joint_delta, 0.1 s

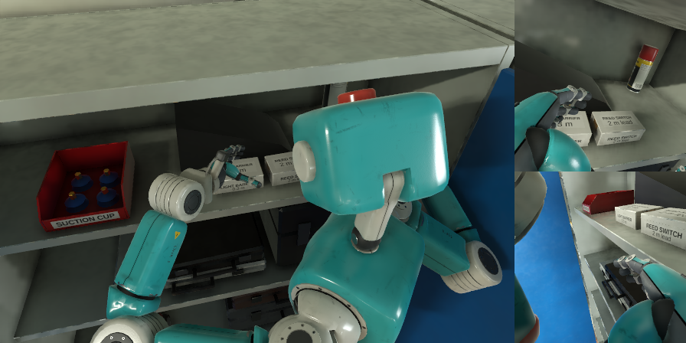R joints -57 8 86 135 138 -100 0, 48 -213 1540, -3 88 -48, 100 7 6, 63, tips 10 -25 70, 14 88 70, 2 88 71, -8 88 69, -20 82 55. L joints 80 31 -51 115 -74 52 -111, 238 -71 1698, -59 -72 -37, -77 64 0, 63, tips 10 20 74, 14 -82 75, 3 -82 75, -8 -83 72, -19 -79 59. Torso joints 887. Camera -21 309 2080, 42 -64 -65, -84 -54 -1

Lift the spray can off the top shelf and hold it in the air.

Rt500500500i500500500m500500500r500500500l500501498 Lt500500500i500500500m500500500r500500500l500498499
